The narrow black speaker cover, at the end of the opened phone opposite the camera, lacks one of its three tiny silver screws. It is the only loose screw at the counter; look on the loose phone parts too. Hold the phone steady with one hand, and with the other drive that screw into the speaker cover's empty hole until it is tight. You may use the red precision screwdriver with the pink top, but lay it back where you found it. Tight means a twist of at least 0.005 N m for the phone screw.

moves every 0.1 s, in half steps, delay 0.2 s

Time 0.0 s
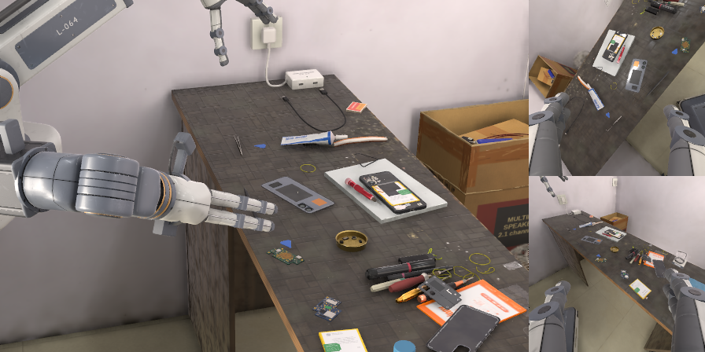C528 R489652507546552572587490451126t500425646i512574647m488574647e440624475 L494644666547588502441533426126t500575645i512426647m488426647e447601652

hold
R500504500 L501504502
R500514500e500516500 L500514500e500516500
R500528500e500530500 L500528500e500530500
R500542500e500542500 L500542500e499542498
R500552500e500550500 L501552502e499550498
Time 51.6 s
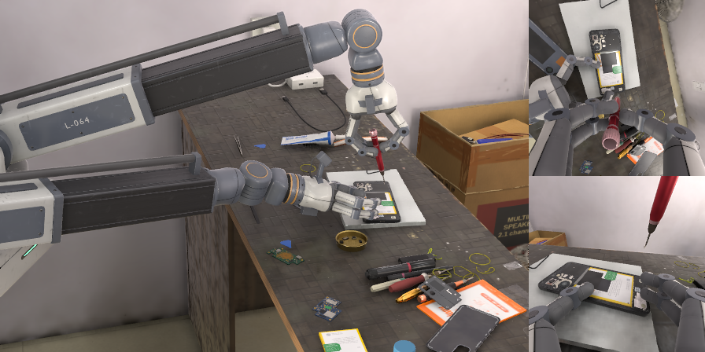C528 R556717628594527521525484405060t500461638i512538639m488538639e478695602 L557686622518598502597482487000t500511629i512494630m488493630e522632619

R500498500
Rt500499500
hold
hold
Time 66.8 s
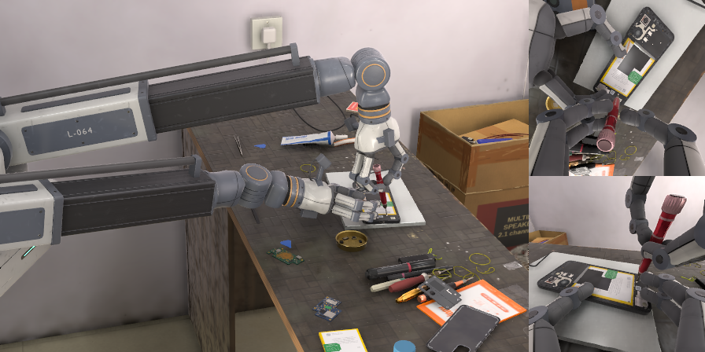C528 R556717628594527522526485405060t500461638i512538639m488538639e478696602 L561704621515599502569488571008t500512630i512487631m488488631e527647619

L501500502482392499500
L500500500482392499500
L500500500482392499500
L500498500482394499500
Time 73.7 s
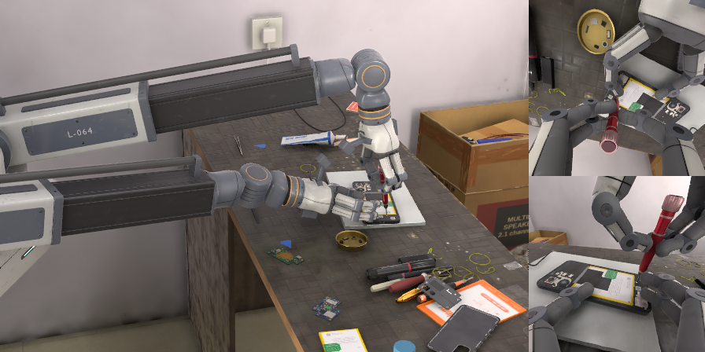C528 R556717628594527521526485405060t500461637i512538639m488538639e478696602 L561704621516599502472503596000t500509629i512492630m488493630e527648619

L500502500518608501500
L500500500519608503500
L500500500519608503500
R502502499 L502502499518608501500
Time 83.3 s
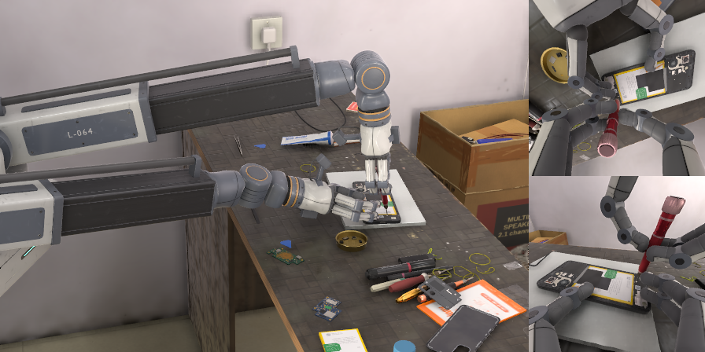C528 R556717628594527522526485405060t500461638i512538639m488538639e478696602 L561705621516599502544492589000t500509628i512492630m488493630e527649619

L502500499518608501500
L500500500515592500500
L500500500509552501500
hold
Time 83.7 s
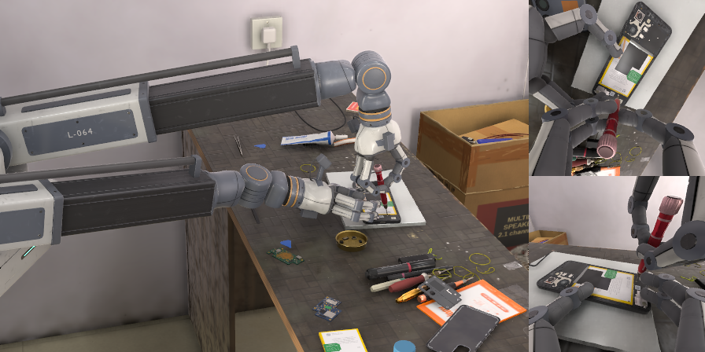C528 R556717628594527521526485405060t500461638i512538639m488538639e478696602 L561705621516599502592485535000t500509628i512492630m488492630e527649619

hold
hold
L500500500500500500500m500502499
Lt500499500i500500499m500500499
Lt500502500i500498500m500497500
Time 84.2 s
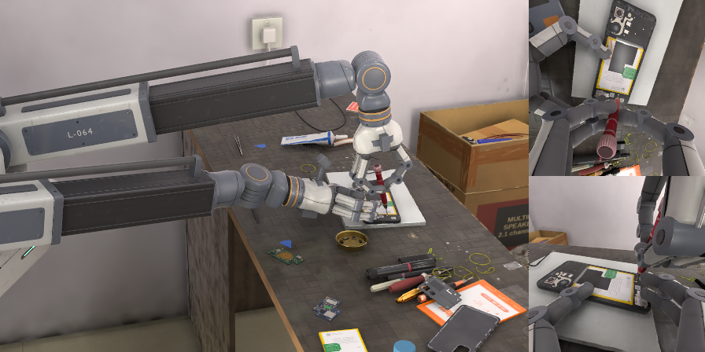C528 R556717628594527521526485405060t500461638i512538639m488538639e478696602 L561705621516599502595485528000t500509628i512492630m488492630e527649619

Lt500503501i500497501m500496501
Rt500499500 Lt500503501i500497501
Li500497501
L500498500497484499500m500498500
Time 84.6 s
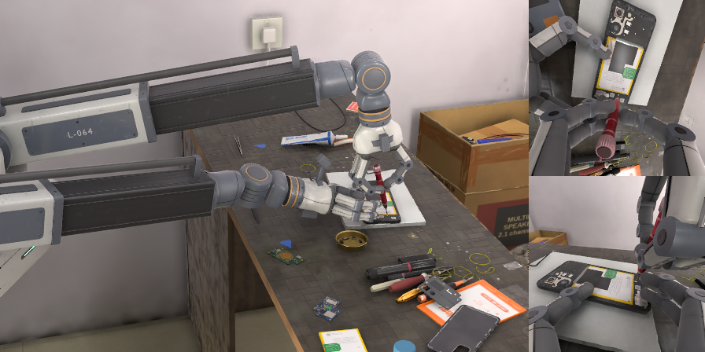C528 R556717628594527522526485405060t500461638i512538639m488538639e478696602 L561705621516599502595485528005t500512629i512490630m488489630e527649619

L500498500491444499500i500499500m500499500
L500498500485410500500
L500500500482396499500i500501500m500501500
L500500500482392499500
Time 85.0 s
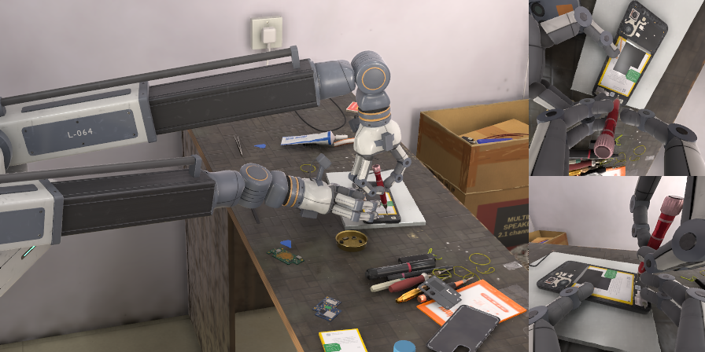C528 R556717628594527522526485405060t500461638i512538639m488538639e478696602 L561705621515599502579487560008t500513630i512488631m488488631e527649619

L500500500482392499500
L500498500482392499500
L500498500482392499500
L500498500482392499500
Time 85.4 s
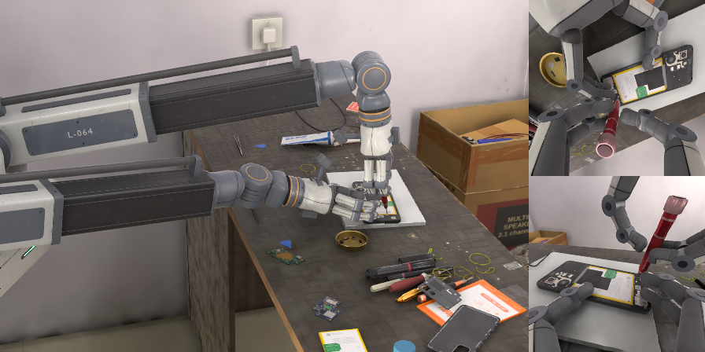C528 R556717628594527522526485405060t500461637i512538639m488538639e478696602 L561705621515599502513496599007t500513630i512489631m488488631e527649619

L501500502482394499500
L501500502482394499500
L500500500482392499500
L500498500482392499500
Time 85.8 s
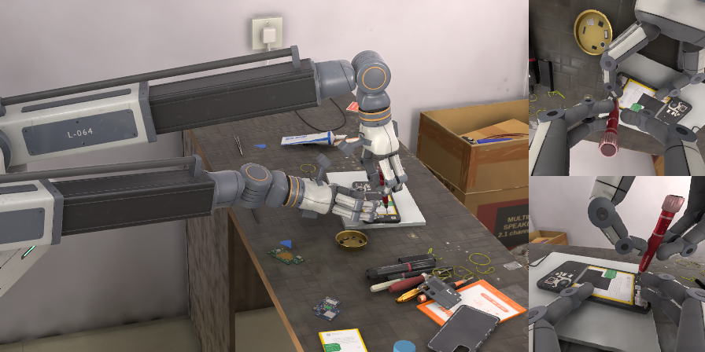C528 R556717628594527522526485405060t500461637i512538639m488538639e478696602 L561705621515599501441508580007t500513630i512489631m488489631e527649619

L500498500482392499500
L500500500482392499500
L500500500484392498500
L502500499484392498500
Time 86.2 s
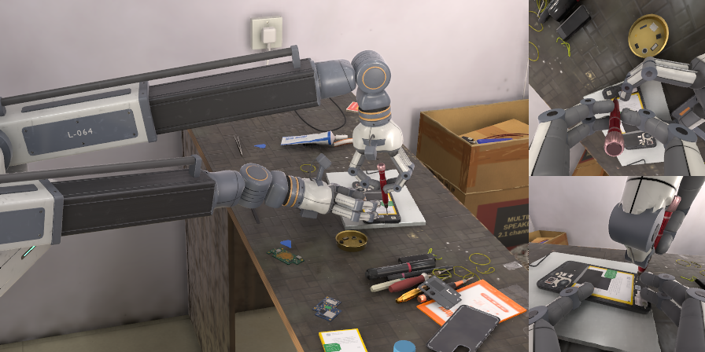C528 R556717628594527522526485405060t500461637i512538639m488538639e478696602 L561705621515599501402515513007t500513630i512489631m488489631e527649619

L502498499482392499500
L500498500482394499500
L498498501482394499500
L500500500482392499500
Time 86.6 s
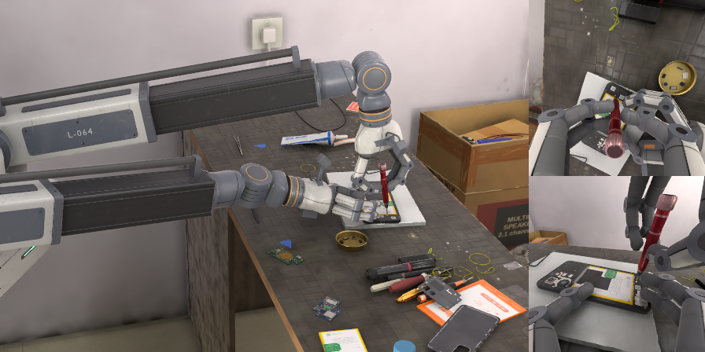C528 R556717628594527522526485405060t500461637i512538639m488538639e478696602 L561705621515599502422513439007t500513630i512489631m488489631e527649619

L500500500482392499500
L500500500482392499500
L500498500482392499500
L500498500482392499500
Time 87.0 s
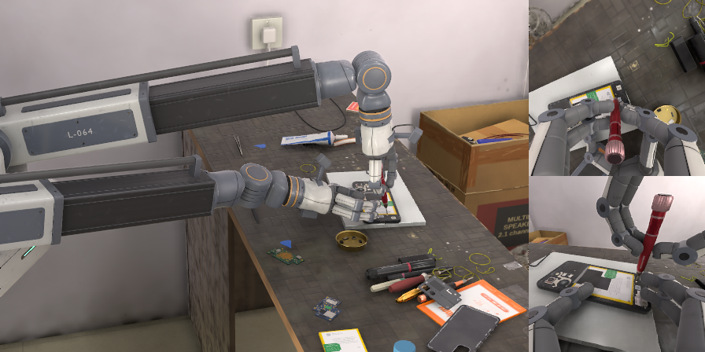C528 R556717628594527522526485405060t500461637i512538639m488538639e478696602 L561705621515599501487503401007t500513630i512489631m488489631e527649619

L500500500484392498500
L500500500484394498500
L500500500482394499500
L500498500482392499500
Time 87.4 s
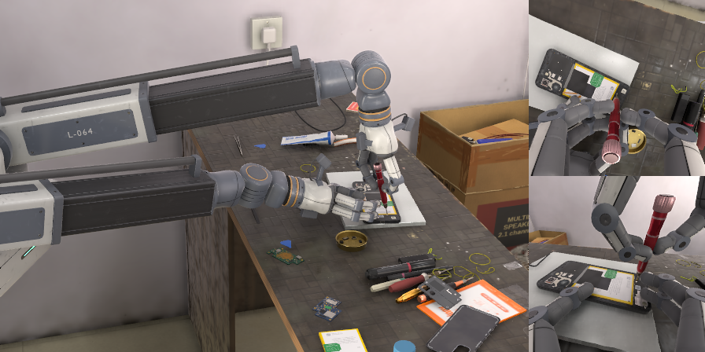C528 R556717628594527522526485405060t500461637i512538639m488538639e478696602 L561706621516599502560492421007t500513630i512489631m488488631e527649619

L500498500482392499500
L500498500484408498500
L500500500491448499500
hold
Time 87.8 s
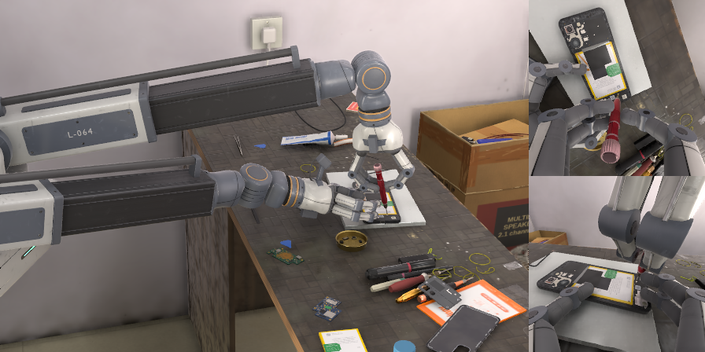C528 R556717628594527522526485405060t500461637i512538639m488538639e478696602 L561705621516599501597485483007t500513630i512489631m488489631e527649619

hold
Lt500495500i500505500m500505500
hold
Lt500495500i500505500m500505500
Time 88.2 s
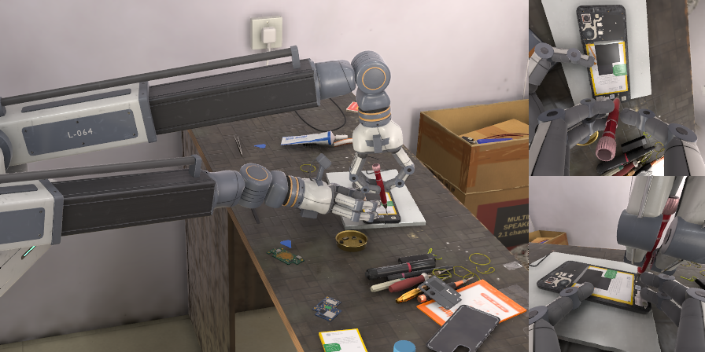C528 R556717628594527522526485405060t500461637i512538639m488538639e478696602 L561705621515599501598485491005t500512630i512490631m488489631e527649619

Lt500500499i500501499m500501499
Lt500498498i500502498m500502498
hold
Lt500497498i500503498m500503498
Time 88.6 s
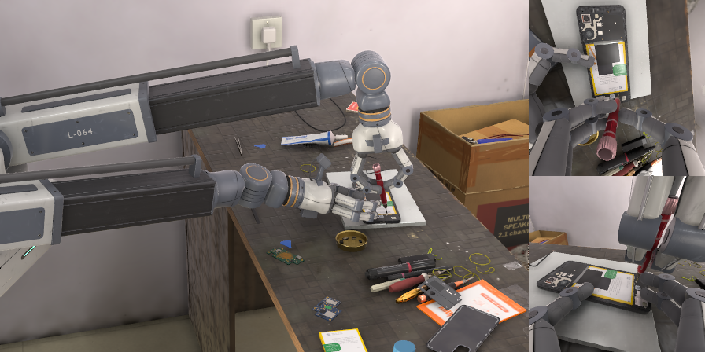C528 R556717628594527522526485405060t500461637i512538639m488538639e478696602 L561706621515599501598485490001t500510630i512492631m488491631e527649619

Lt500497498
hold
hold
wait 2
L501500502
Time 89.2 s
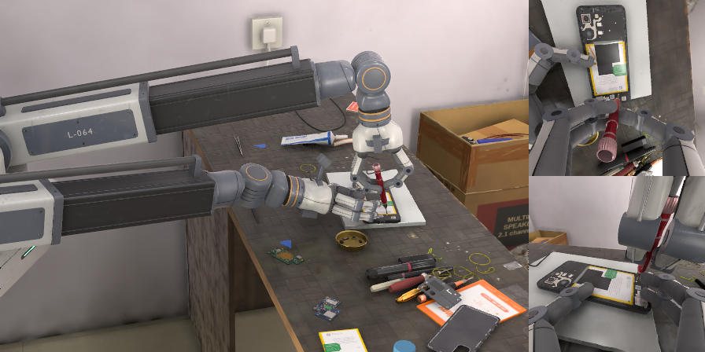C528 R556717628594527522526485405060t500461637i512538639m488538639e478696602 L561706621515599501598485490001t500510629i512492630m488492630e527649619

hold
L502502499503516501500
L502502499509554501500
L500502500515590500500
L500502500518606501500
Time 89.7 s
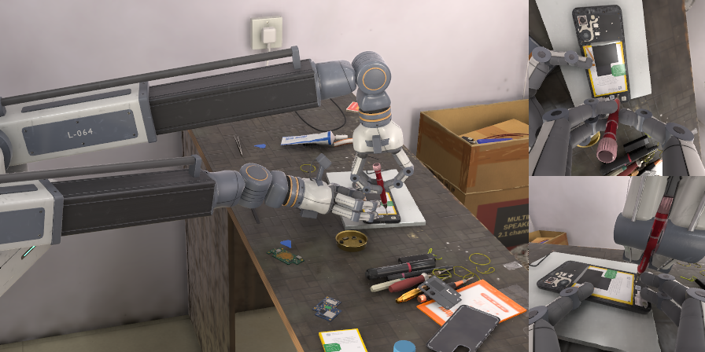C528 R556717628594527522526485405060t500461637i512538639m488538639e478696602 L561706621515599502595486474000t500510629i512493630m488492630e527649619

L500502500518608501500
L500500500518606501500
L500500500518606501500
L502502499518608501500
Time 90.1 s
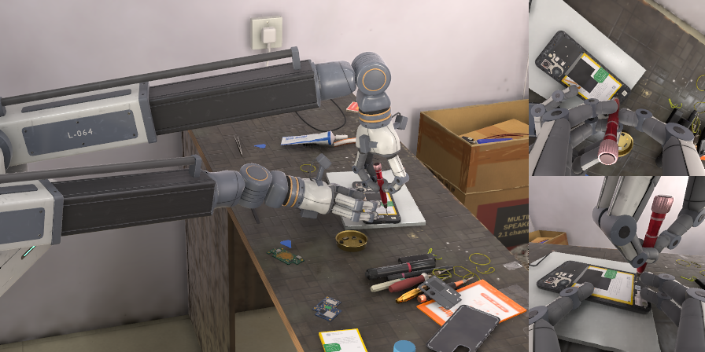C528 R556717628594527521526485405060t500461637i512538639m488538639e478696602 L561706621516599502550494414000t500510629i512493630m488492630e527649619

L502502499518608501500
L500500500516608502500
L500502500516608502500
L501502502518606501500
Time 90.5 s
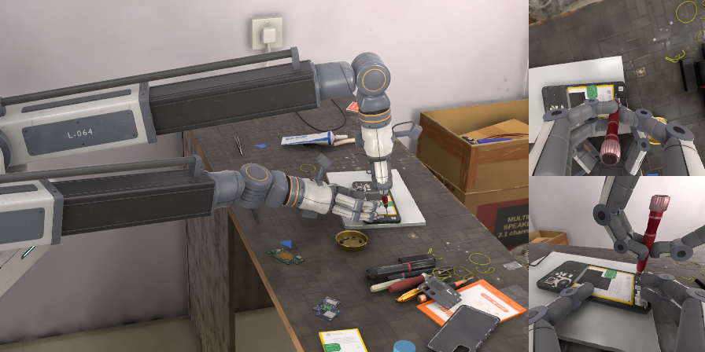C528 R556717628594527521526485405060t500461637i512538639m488538639e478696602 L561706621516599502475506403000t500510629i512493630m488492630e527649619

L500502500518606501500
L500500500518608501500
L500500500518608501500
L502502499518608501500
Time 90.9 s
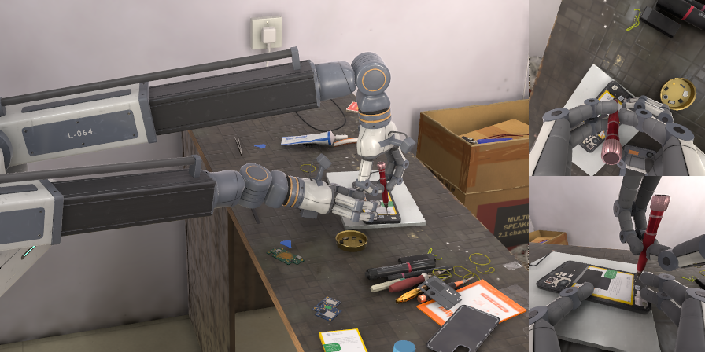C528 R556717628594527521526485405060t500461637i512538639m488538639e478696602 L561706621516599502415514449000t500509629i512493630m488492630e527649619

L502502499518608501500
L500502500518608501500
L500502500518606501500
L500500500519606503500
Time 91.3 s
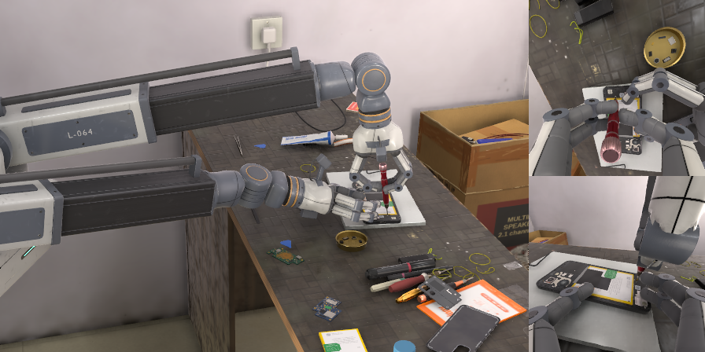C528 R556717628594527521526485405060t500461637i512538639m488538639e478696602 L561706621516599502407514535000t500509629i512493630m488492630e527649619

L500500500519608503500
L500502500518608501500
L501502502516608502500
L501500502518606501500
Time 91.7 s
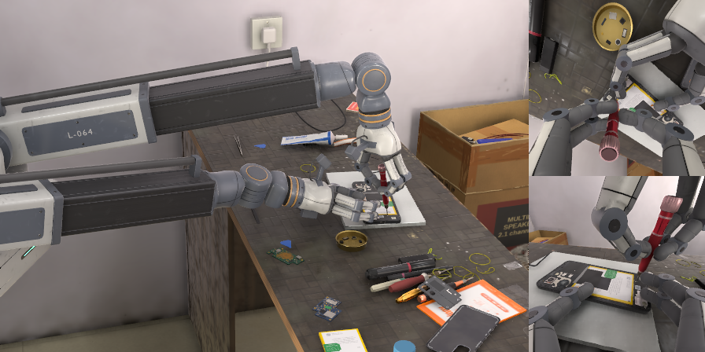C528 R556717628594527521526485405060t500461637i512538639m488538639e478696602 L561706621516599502450506586000t500509629i512493630m488492630e527649619

L502500499518606501500
L502502499518608501500
L500502500518608501500
L500500500518608501500
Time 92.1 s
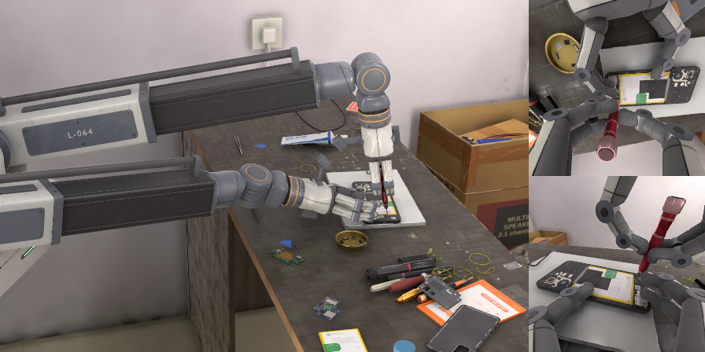C528 R556717628594527522526485405060t500461637i512538639m488538639e478696602 L561706621516599501525495597000t500509629i512493630m488492630e527649619

L500500500518608501500
L501502502518606501500
L501502502516590502500
L500500500509552501500
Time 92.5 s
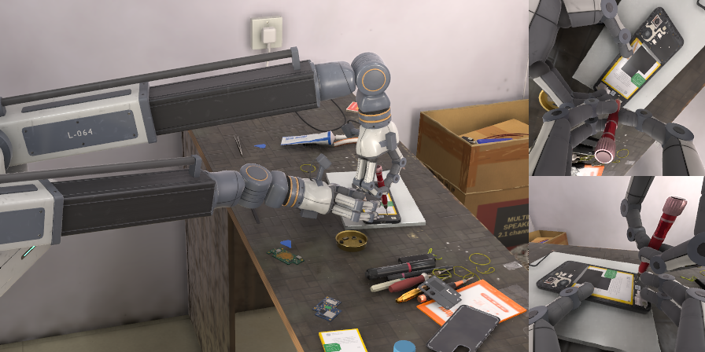C528 R556717628594527521526485405060t500461637i512538639m488538639e478696602 L561706621516599501589485543000t500509628i512493630m488492630e527649619

hold
hold
hold
L500500500500500500500
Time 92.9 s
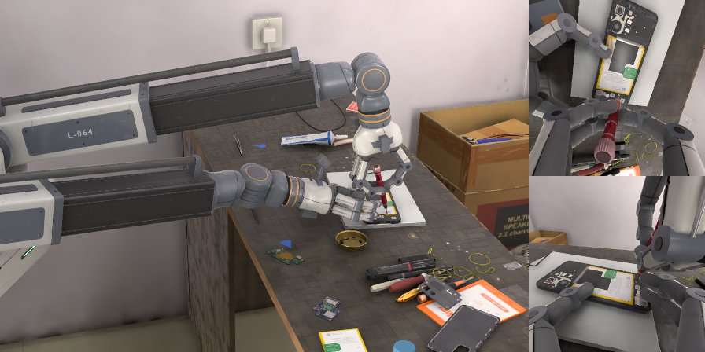C528 R556717628594527522526485405060t500461637i512538639m488538639e478696602 L561706621516599501594484529000t500509628i512493630m488492630e527649619

Lt500499500i500499500m500501500
Lt500502500i500497500m500498500
Lt500503501i500496501m500497501
Lt500503501m500497501
Li500497501m500497501
L500498500498482501500i500498500m500498500
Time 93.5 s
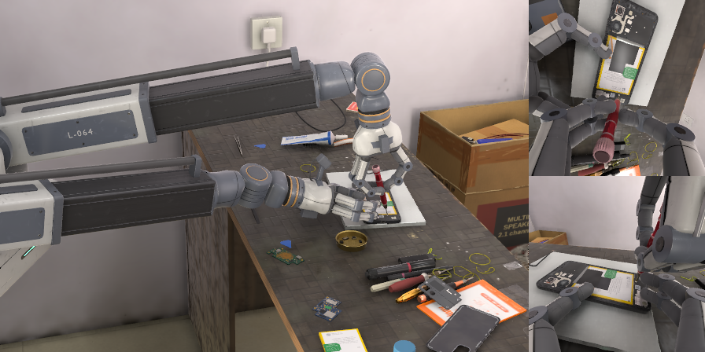C528 R556717628594527522526485405060t500461637i512538639m488538639e478696602 L561706621516599501594484529004t500511629i512490630m488490630e527649619

L500498500491440499500i500499500m500499500
L502500499484404498500
L503500501482390499500i500501500m500501500
L501500502480388500500
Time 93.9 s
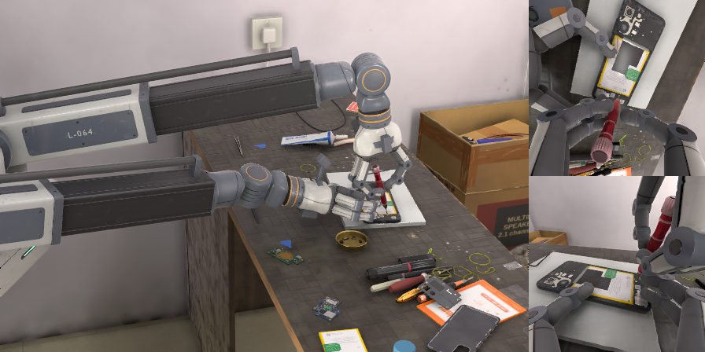C528 R556717628594527522526485405060t500461637i512538639m488538639e478696602 L561706621516599502583486554008t500513630i512488631m488488631e527649619

L500498500480386500500
L500498500482386499500
L500498500482386499500
L500500500481386497500
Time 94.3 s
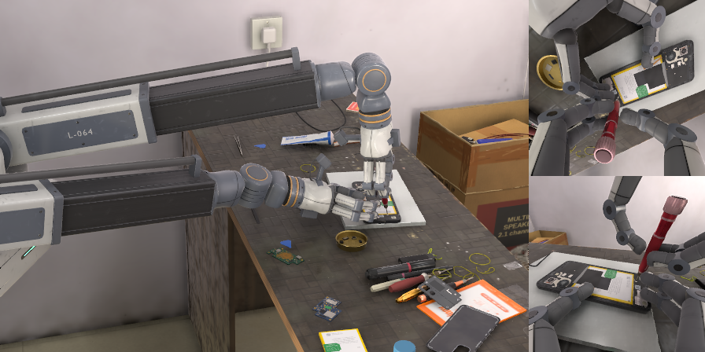C528 R556717628594527522526485405060t500461637i512538639m488538639e478696602 L561706621515599502516496599007t500513630i512489631m488488631e527649619

L500500500481386497500
L500500500480388500500
L500498500480388500500
L500498500482386499500
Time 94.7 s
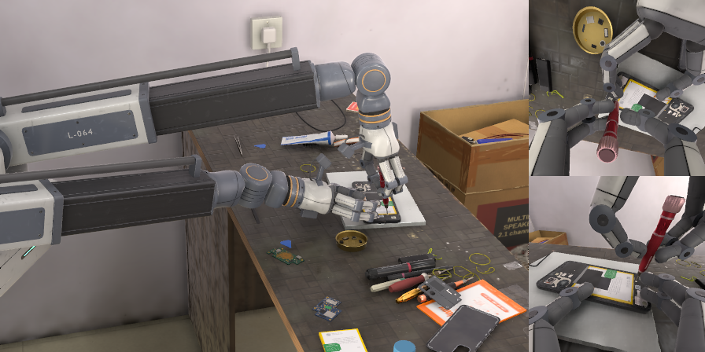C528 R556717628594527522526485405060t500461637i512538639m488538639e478696602 L561706621516599502439508579007t500513630i512489631m488489631e527649619

L500498500482386499500
L500500500481386497500
L501500502481386497500
L500500500480386500500
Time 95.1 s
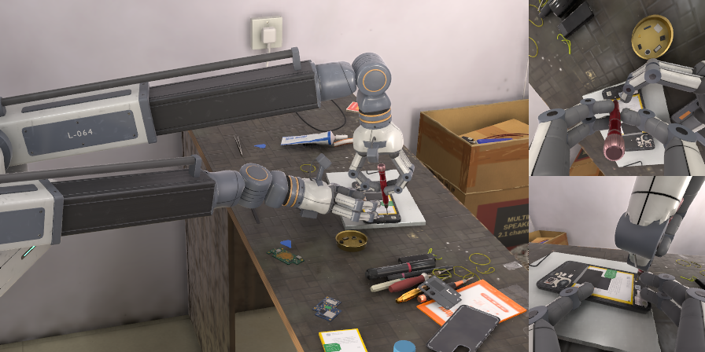C528 R556717628594527522526485405060t500461637i512538639m488538639e478696602 L561706621515599502401515508007t500513630i512489631m488489631e527649619

L500498500480386500500
L500498500482386499500
L500498500481386497500
L500500500481388497500
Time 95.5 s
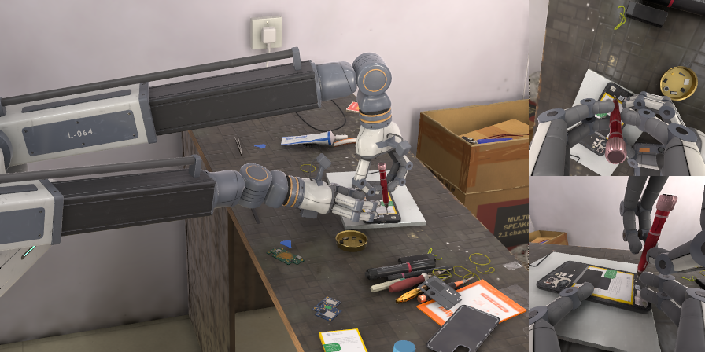C528 R556717628594527522526485405060t500461637i512538639m488538639e478696602 L561706621515599502428512432007t500513630i512489631m488489631e527649619

L500500500482388499500
Rt500499501 L500500500485404500500
L500500500491444499500
hold
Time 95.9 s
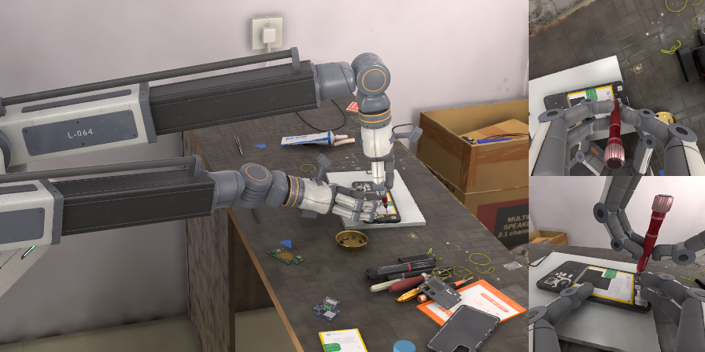C528 R556717628594527522526485405060t500461638i512538639m488538639e478696602 L561706621515599502507501400007t500513630i512489631m488489631e527649619

hold
Rt500499500 Lt500495500i500505500m500505500
hold
Lt500500499i500505500m500501500
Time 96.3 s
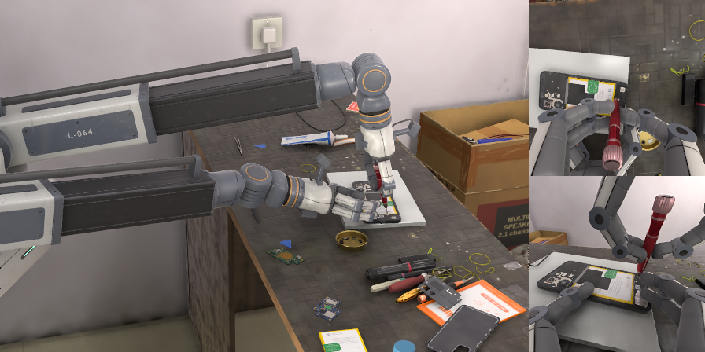C528 R556717628594527522526485405060t500461638i512538639m488538639e478696602 L561706621515599502516500401005t500512630i512490631m488489631e527649619

Lt500500499i500500499m500502498
Lt500497498i500501499m500504498
Lt500496498i500501499m500504498
Li500501499
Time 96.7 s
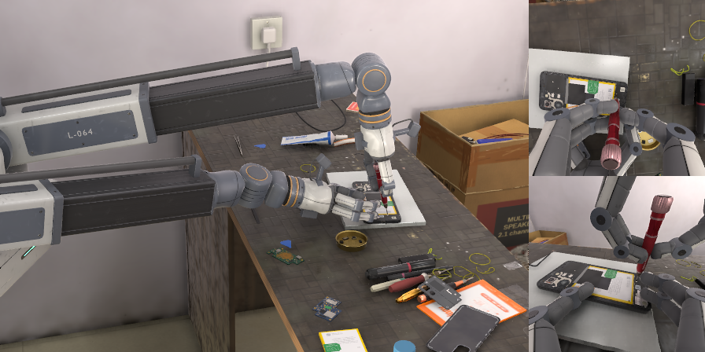C528 R556717628594527522526485405060t500461638i512538639m488538639e478696602 L561706621515599502515500401002t500511630i512493630m488490631e527649619

Rt500498500 Li500501499
hold
hold
Lm500504498
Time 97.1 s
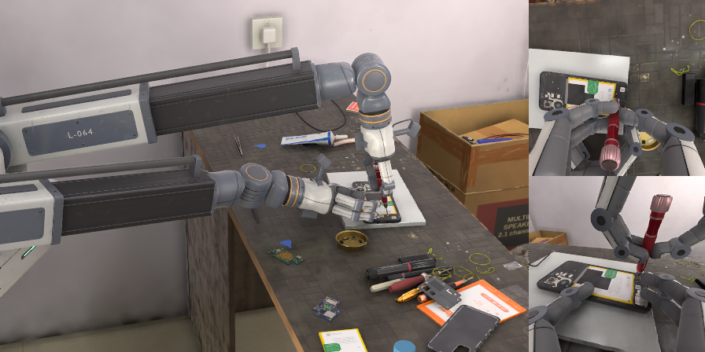C528 R556717628594527522526485405060t500461638i512538639m488538639e478696602 L561706621515599502515500401001t500510629i512494630m488490631e527649619

hold
Rt500499500
R500500500
hold
L500500500
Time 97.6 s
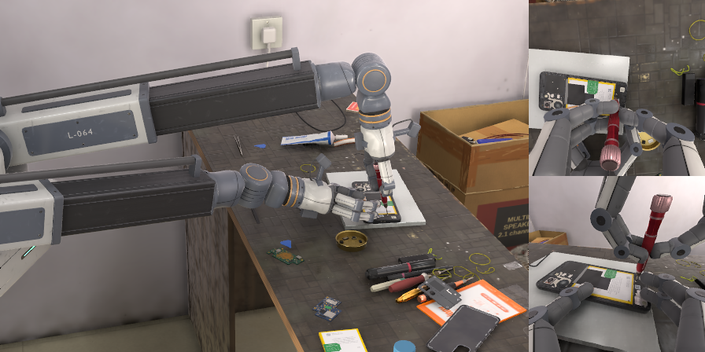C528 R556717628594527522526485405060t500461637i512538639m488538639e478696602 L561706621515599502515500401001t500510629i512494629m488491631e527649619

hold
L502502499500510500500
L502502499506538499500
L500502500511564500500
